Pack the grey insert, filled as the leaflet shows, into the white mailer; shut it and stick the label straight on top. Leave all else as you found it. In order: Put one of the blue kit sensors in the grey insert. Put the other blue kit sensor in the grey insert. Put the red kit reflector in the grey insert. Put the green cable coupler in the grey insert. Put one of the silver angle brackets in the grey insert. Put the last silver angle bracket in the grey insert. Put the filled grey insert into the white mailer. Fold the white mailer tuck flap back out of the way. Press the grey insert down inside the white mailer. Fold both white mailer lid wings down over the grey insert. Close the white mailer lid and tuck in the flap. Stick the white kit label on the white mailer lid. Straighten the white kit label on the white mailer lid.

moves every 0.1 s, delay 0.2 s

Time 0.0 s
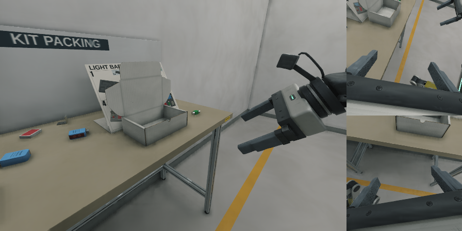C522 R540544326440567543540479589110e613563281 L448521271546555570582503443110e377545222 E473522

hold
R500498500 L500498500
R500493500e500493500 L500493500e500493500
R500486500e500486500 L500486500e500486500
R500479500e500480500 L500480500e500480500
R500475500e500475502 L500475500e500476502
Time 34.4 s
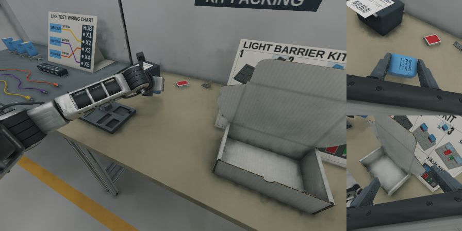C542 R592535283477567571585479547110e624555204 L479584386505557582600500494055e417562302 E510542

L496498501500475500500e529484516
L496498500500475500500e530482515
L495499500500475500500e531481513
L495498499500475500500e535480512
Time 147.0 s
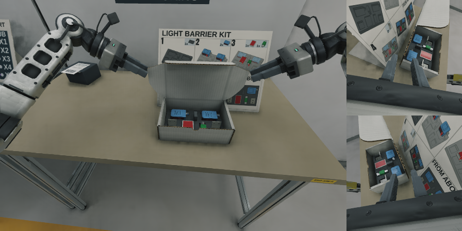C542 R558559357422558523528500596016e594557278 L480559362581557511513500401016e407558298 E510542

R494504495500518500500e510527480 L504504495500479500500
R499500492500528500500e515531471 L499499492500470500500
R499500492500534500500e515528469 L500500491500466500497e482506483
R497500491500537500497e512523472 L502500491500464500508e494508490
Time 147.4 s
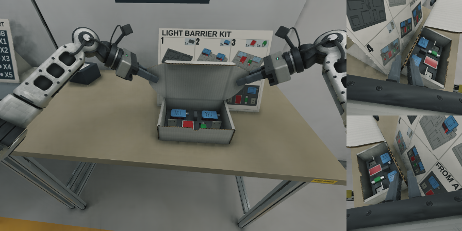C542 R552563357427558537545500589014e597567271 L485563362577558528534500406015e402561293 E510542

R494500490500538501508e505518480 L504500490500464500500e505509500
R491500491500535501490e496514491 L508500489500466499500
R487500491500530501505 L512500489500470499505
R484499491500520501500 L515499490500480499500
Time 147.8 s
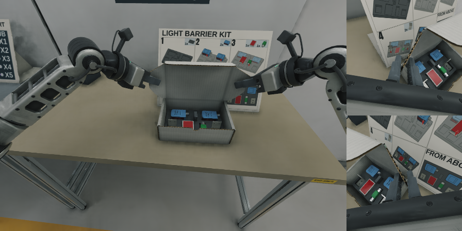C542 R551563353458558570585499552014e599575263 L486563357552558563576501435014e403564292 E510542

R483499493500509501528 L516500491499491500511
R479499495 L517500493
R478500497500498500535 L518501495499501500507
R480500499500497500500 L519501496500503500500
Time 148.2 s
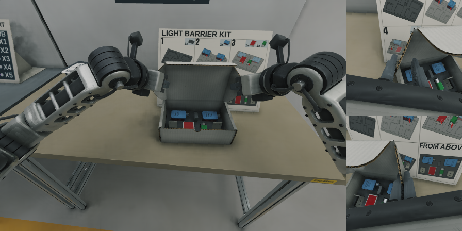C542 R545563350476557578596500529002e594577265 L492563353536557574590500456032e412567296 E510542

R484500501500497500500 L517501498500503500500
R485500502499496501500 L515501499499503500500
R489500502 L511501500499503500500
R499501501500496500500 L503501499499504500500
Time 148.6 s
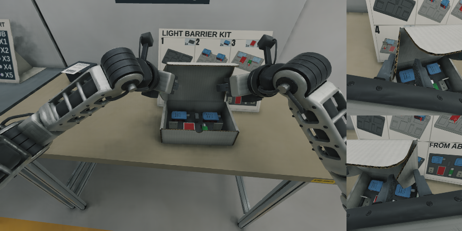C542 R538563349474557578595499532038e591577267 L498562352538556573589500455040e417568299 E510542

R507501497500493500496 L494501497499507501495
R514501495500490500500 L485501498500510501500
R519500497500487500497 L481501501500513500500
R522496497500486500500 L477497500500514500500
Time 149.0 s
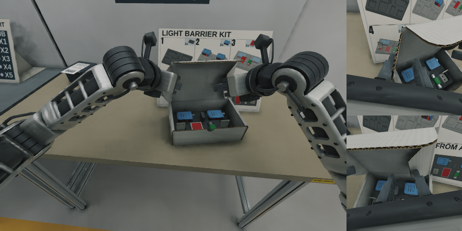C542 R539563349468557575592500539034e595577265 L498563351543557570585500448034e412567296 E510542

R524490493500486500500 L474491497500514500500
R525486490500482500500 L473486494500518500500
R526484490500477499503e515486496 L472484494500523500500
R522487495501473498500e507486505 L478487499501527501500
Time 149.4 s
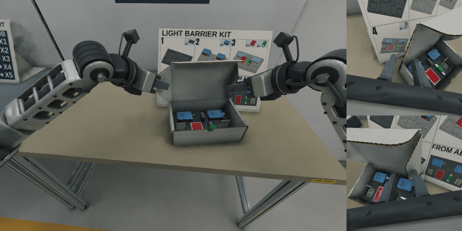C542 R548560346453557567582500557032e604573260 L488560351557557559572500431034e397562289 E510542

R513492502503472497503 L487492505504528503503
R506497509506472496500 L495497509507528503500
R503500512508473496500 L499499511508527503500
R502501512508473496500 L501501512508527503500
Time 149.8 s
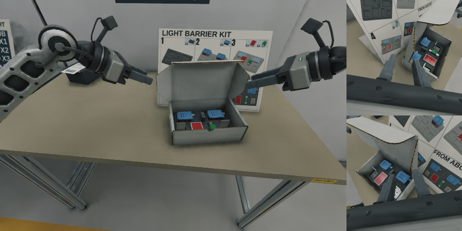C542 R556555346432557546554495584036e604566265 L479555351574557536541505409037e394558288 E510542

R502501513508473496503 L501501513509527502500
R502501513509474496500 L500502513510527501500
R502502513509474497500 L499501513510527501503
R502502510507481498500 L500501509507520501500
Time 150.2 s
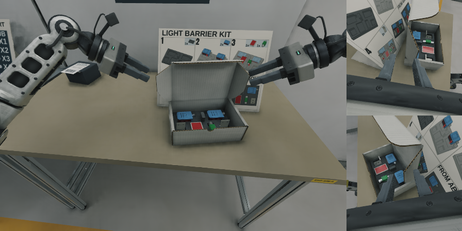C542 R557556351421557523516483597039e597557276 L479556357582557511502517402037e404557296 E510542

R501501504503491499500
R501500500501498500500
L500499500501500500503
hold
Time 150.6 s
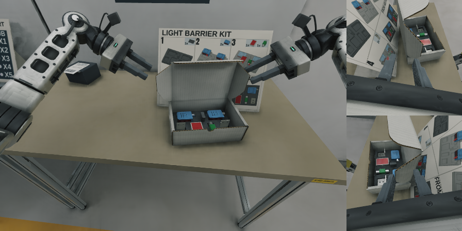C542 R558556354419557509493475597039e593549282 L479556359582557497479525405037e410555301 E510542

hold
hold
R501500500
R502500499500501500500 L502500500 B500500503
R504500497 L504500500 B500500507
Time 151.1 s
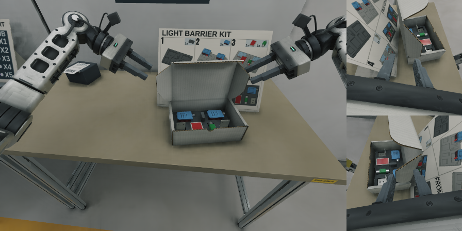C542 R558556354418557509493475596039e593549282 L479556360582557497479526406040e410555301 E510542

R505500496500501500500 L505500499500501500500 B501500511
R507500495500501500500 L507500499500502500500 B502500514
R510501494500502500500 L510501499500502500500 B503500517
R512501492500503500500 L512501499500503500500 B503500519
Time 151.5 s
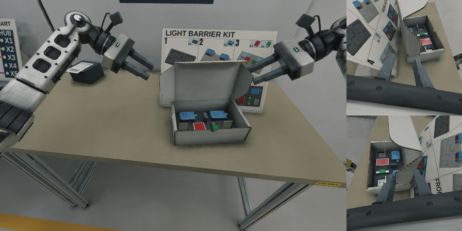C542 R560556352419557511495474597039e595551280 L482556359582557496478526406040e411555301 E510542

R513500490500503500500 L514500499500503500500 B503500520
R515500489500504500500 L517500499500503500500 B503500521
R516500489500504500500 L518500499500504500500 B502500521
R516500488500503500500 L518500498500504500500 B502500519
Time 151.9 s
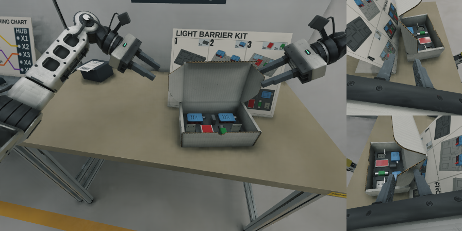C542 R566556348419557515500474597039e600554275 L488556359582557493474526407040e415555304 E510542

R516500488500503500500 L518500498500504500500 B502500516
R516500489500504500500e508508489 L517500499500503500500 B502500513
R514500491500503500500e506506491 L516500499500503500500 B502500510
R511500492500502500500 L512499499500502500500 B501500506
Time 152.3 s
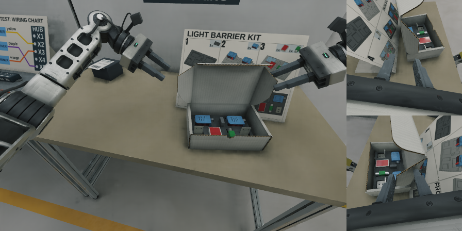C542 R573556343420557519505474597039e605557269 L495556358581557488468525409040e421554306 E510542

R509500494500502500500 L510500500500502500500
R507500495500502500500 L509500500500502500500
R505500497 L507500500
R503501498 L503500500
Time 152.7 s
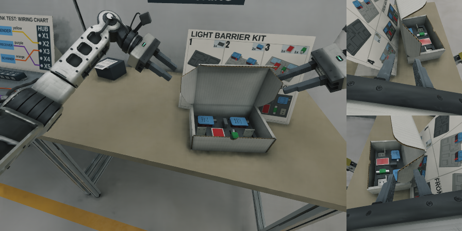C542 R577556340421558522508474596039e607558266 L500556358581557485465526410040e425553308 E510542

R501500499
hold
hold
hold
R504500503497500501492 L501499495498490500497
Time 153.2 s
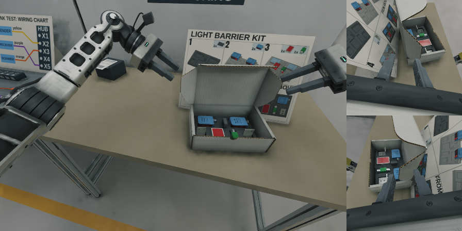C542 R578556340421558522508474596039e608558266 L501556358581557485465525410040e425553308 E510542

R506500507494500502476 L501499491495480501496
R501505513491500502500 L500499488494476501500
R496511518488500502485e487479523 L501498488494476500500
R495515521486500502500e481474526 L501498489494476499500
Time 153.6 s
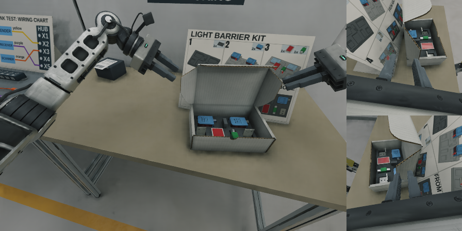C542 R579557343420557517509482598015e605555270 L501556355582558501487520403036e417557304 E510542

R495513520487500502500e475470528 L500498489494476498497
R493508512492500501500 L500498488494477498500
R491503504 L500498488494476498500
R492501501 L500498488495476498500
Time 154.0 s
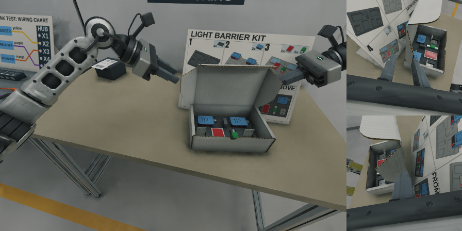C542 R577562350418557507508500600000e597544280 L502555350578557525522512403033e408559298 E510542

R492500501 L499499488495476498497
R494500501 L499499488494476497500
L500499489495476496500
L509507501497480497500
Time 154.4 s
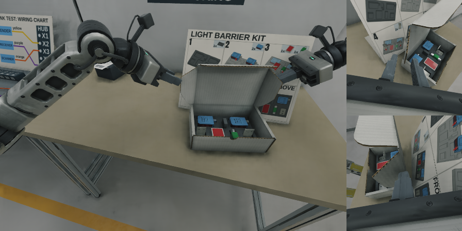C542 R573562351418557507508500600000e597546280 L501554345567558547555504417030e406558297 E510542

L519518514498485499486
L522522520499492500500
L518518519500497500500
L511511510500495500500
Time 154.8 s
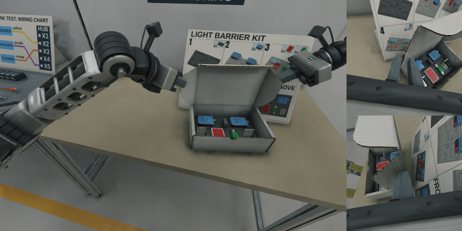C542 R573562351418557507508500600000e597546280 L507560348556557559572500431016e414562300 E510542

L507505500500491500500
L507500494500486500500
L507499493500483500497
L509499493500484500500
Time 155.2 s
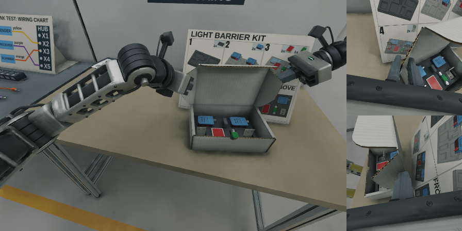C542 R573562351418557507508500600000e597546280 L511563350548557566581500441016e422564302 E510542

L511500492500486500504
L512500493500491500500
L513499494500497501510e515495505
L514499495e509491506
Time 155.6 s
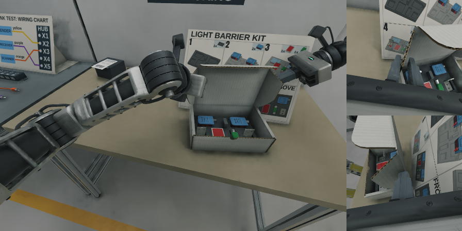C542 R573562351418557507508500600000e597546280 L516562347535557574591500458018e433565305 E510542

L514500496500501500507e508491505
L514501497500502500500e508493504
L514501497500503500504e507492504
L514501499e507494503
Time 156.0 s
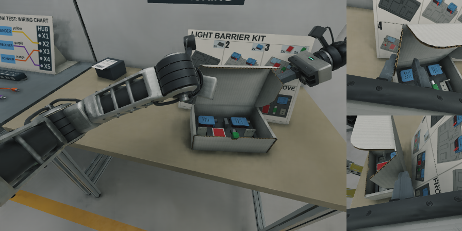C542 R574562351418557507509500600000e597546280 L521562345534557575591500458035e437562307 E510542

L512500500
L509500501500502499500
L506500501500503499500
L499500498500505500500
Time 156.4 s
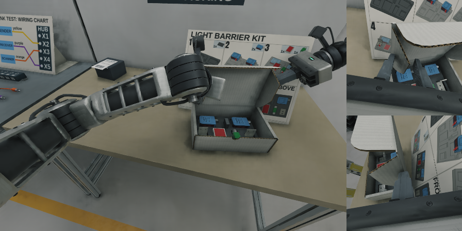C542 R574562351418557507509500600000e597546280 L525563345536557574590500457040e439560308 E510542

L492500496500509500494
L484500498500512500500
R499500500500500500514 L478500500499514500500
R505499500501499500500 L475495499500514500500
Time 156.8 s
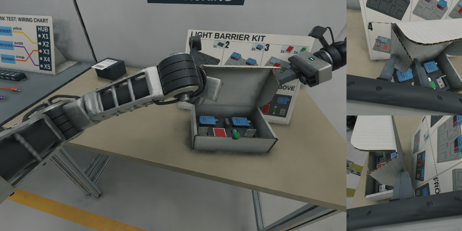C542 R574562351418557507509500600000e597546280 L522563344544557570585500447034e432561307 E510542

R512498499502498500526 L473489495500515500500
R514494497505496499500 L472485493500519500500
R512490497509493499513 L472485494500524501500
R510487496512491499500 L480489500502527502500
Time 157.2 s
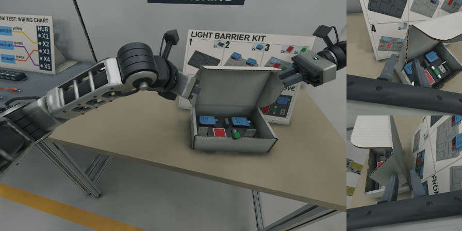C542 R577561350418557507505496600026e597543280 L511559343559557557570500428034e414558302 E510542

R509486496513490499500 L489494507504527502503
R507491498509493499500 L496498511505527502500
L499499513506527503500
L500501513507527503500
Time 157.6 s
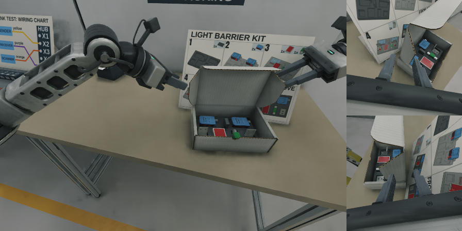C542 R581556349418557506493480598039e597537281 L505556345575557533536506407037e404554298 E510542

L500502513508527502500
L499501513508527501500
L499500513508526500503
L500501508506517500500
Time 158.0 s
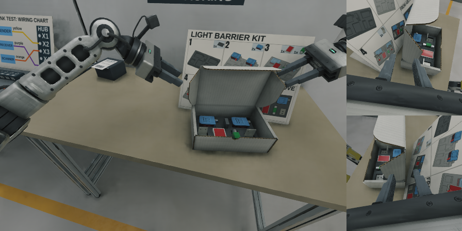C542 R581556349418557506492479598039e597537281 L504556350581558508497517401037e411554302 E510542

hold
hold
L500500500500500500500
R500500500 L500500500
